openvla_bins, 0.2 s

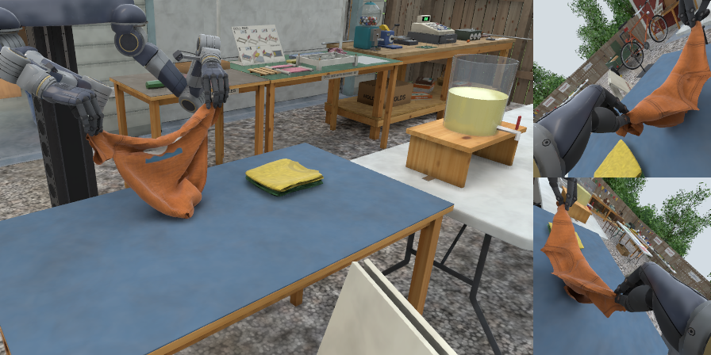R -428 -122 1152, 33 87 36, 94 -27 -21, 0, tips 15 41 125, 22 52 126, 3 49 125, -12 47 122, -28 49 109. L -170 -222 1396, 5 100 3, -20 -2 98, 0, tips 17 -43 125, 22 -57 127, 2 -47 123, -13 -47 121, -27 -49 109. Base. Camera 639, 3 -91 -41

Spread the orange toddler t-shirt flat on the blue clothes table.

123 109 114 126 138 122 0 128 128 128 128 128 128 128 128 128 128 128 128 128 128 128 133 108 117 121 126 126 0 128 128 128 128 128 128 128 128 128 128 128 128 128 128 128 128 128 128
